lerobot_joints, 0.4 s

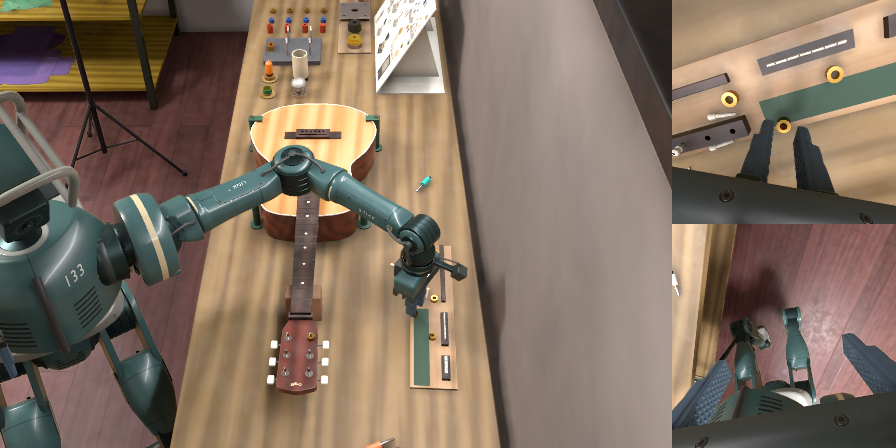R joints 155 34 -111 99 -36 102 -120, 324 -140 1132, 0 0 -100, 0 -100 0, 110. L joints 30 98 -35 73 -82 87 6, 319 666 838, -1 1 -100, 46 -89 -1, 21. Torso joints 249. Base. Camera 1218 15 2132, -64 34 -69, 48 88 -2
{"right_j1.pos": 154.9, "right_j2.pos": 34.0, "right_j3.pos": -110.8, "right_j4.pos": 98.9, "right_j5.pos": -36.1, "right_j6.pos": 101.6, "right_j7.pos": -119.5, "right_grip.pos": 100, "left_j1.pos": 29.7, "left_j2.pos": 98.0, "left_j3.pos": -35.4, "left_j4.pos": 73.3, "left_j5.pos": -82.3, "left_j6.pos": 87.2, "left_j7.pos": 6.3, "left_grip.pos": 19, "t1.pos": 249.1, "forward.pos": 0.0, "left.pos": 0.0, "turn_left.pos": 0.0}

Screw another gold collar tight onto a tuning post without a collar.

{"right_j1.pos": 154.9, "right_j2.pos": 34.0, "right_j3.pos": -110.8, "right_j4.pos": 98.9, "right_j5.pos": -36.1, "right_j6.pos": 101.6, "right_j7.pos": -119.5, "right_grip.pos": 100, "left_j1.pos": 28.9, "left_j2.pos": 97.8, "left_j3.pos": -37.7, "left_j4.pos": 73.6, "left_j5.pos": -81.5, "left_j6.pos": 84.1, "left_j7.pos": 6.3, "left_grip.pos": 19, "t1.pos": 249.1, "forward.pos": 0.0, "left.pos": 0.0, "turn_left.pos": 0.0}
